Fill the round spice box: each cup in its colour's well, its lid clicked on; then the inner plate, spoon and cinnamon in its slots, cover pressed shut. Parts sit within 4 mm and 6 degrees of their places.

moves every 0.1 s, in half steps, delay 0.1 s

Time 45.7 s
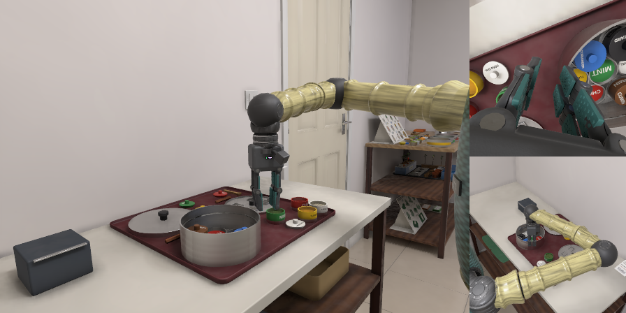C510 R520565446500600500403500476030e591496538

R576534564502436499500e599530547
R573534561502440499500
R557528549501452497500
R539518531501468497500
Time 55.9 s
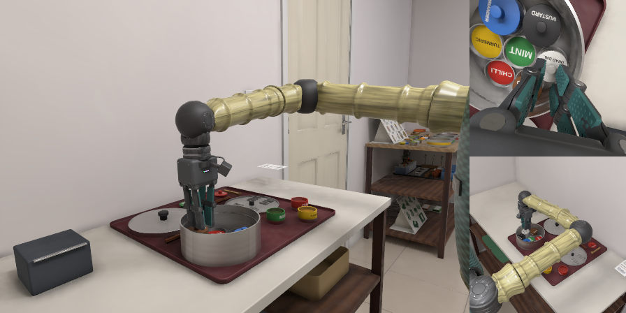C510 R477565429501600501432501426030e561496515

R490490593e542506541
R488494599e540504538
R489496600e543506539
R490500602
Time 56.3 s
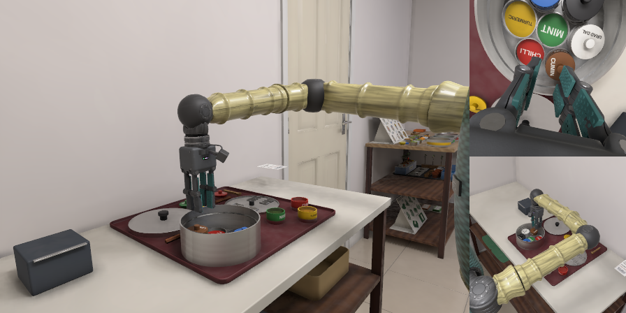C510 R474563449501600500432501426030e570498523

R491508599
R490514598
R490520598
R489526596
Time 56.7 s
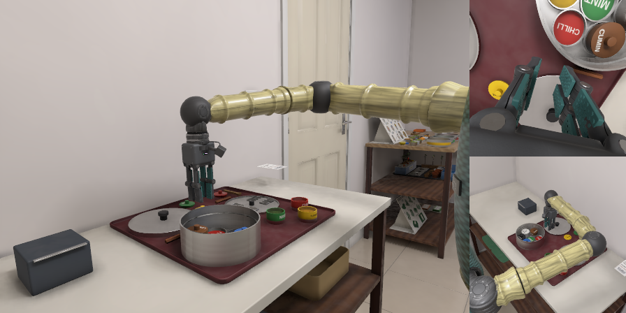C510 R472565471501600500432500426030e578500530

R489528596
R491528591e523520517
R492524583e519522515
R495518564
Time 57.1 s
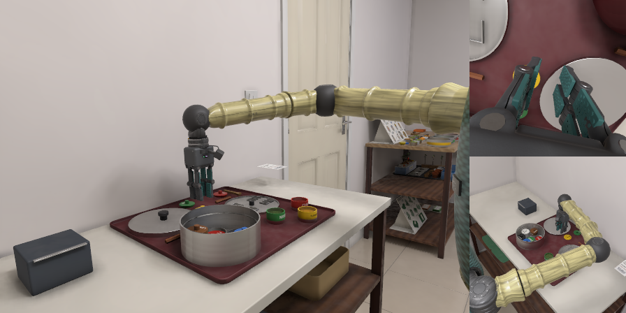C510 R471571492501600500432500426030e582504534

R495512541
R497508520
hold
hold
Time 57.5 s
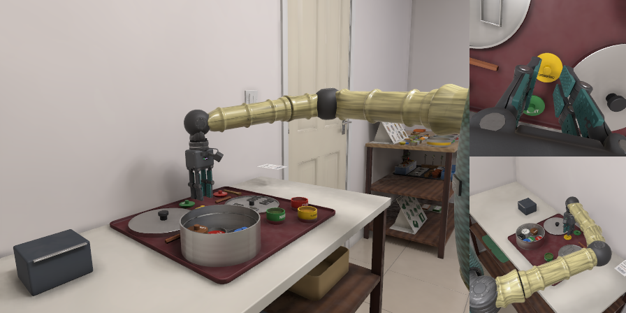C510 R470573500501600500432500426030e584505534

hold
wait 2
R499498498
hold
hold
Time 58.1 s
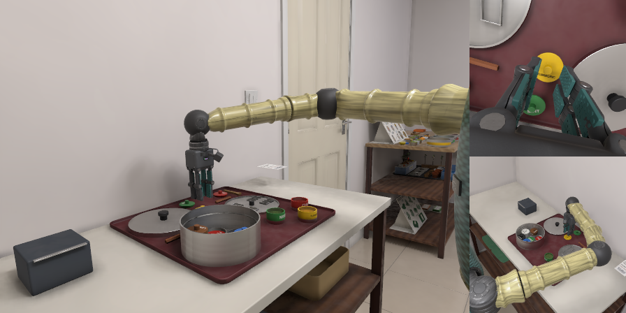C510 R470573500501600500432501426030e583505534

hold
R501510497500500500494
R501522497
R499536498
R498542501
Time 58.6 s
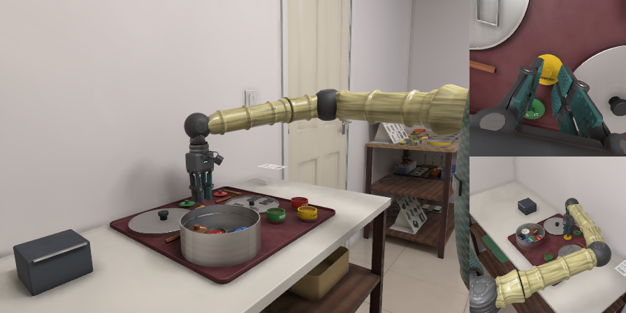C510 R470577500501600500432501426024e583506534

R500536500
R501520497
R501506497
hold
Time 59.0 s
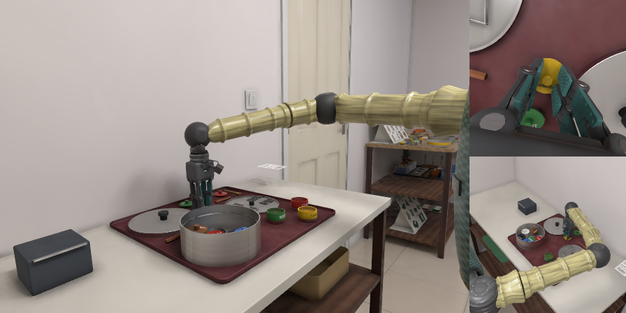C510 R470583500501600500432501426024e583509534

R500500500500500500476
hold
hold
hold
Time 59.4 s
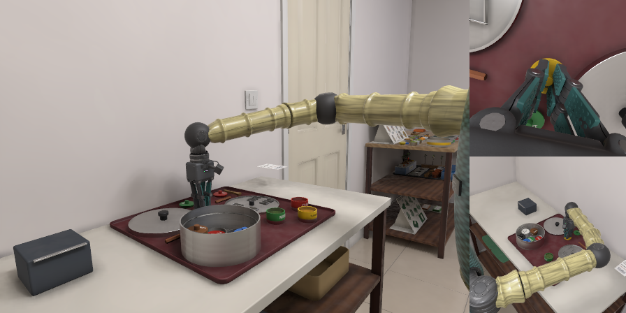C510 R470583500501600500432501426009e583509534

R501496497
R504488498
R508478498
R528470490
